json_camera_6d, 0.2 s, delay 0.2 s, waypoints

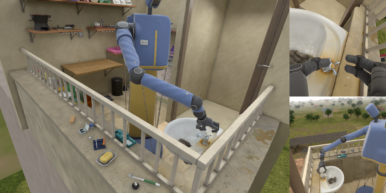R 493 256 1327, 50 57 65, 83 -9 -55, 38, tips 0 -31 159, 15 29 160, -15 30 160. Base. Camera 1693, 5 -90 -43
{"arm": {"position": [0.493, 0.256, 1.327], "rotation": [0.254, -0.817, 0.518, 0.829, -0.092, -0.551], "gripper": 0.038, "thumb": [0.000, -0.031, 0.159], "index": [0.015, 0.029, 0.160], "middle": [-0.015, 0.030, 0.160]}, "base": [0.000, 0.000, 0.000]}

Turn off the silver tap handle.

{"arm": {"position": [0.491, 0.287, 1.342], "rotation": [0.220, -0.824, 0.522, 0.846, -0.105, -0.523], "gripper": 0.038, "thumb": [0.000, -0.031, 0.159], "index": [0.015, 0.029, 0.160], "middle": [-0.015, 0.030, 0.160]}, "base": [0.000, 0.000, 0.001]}
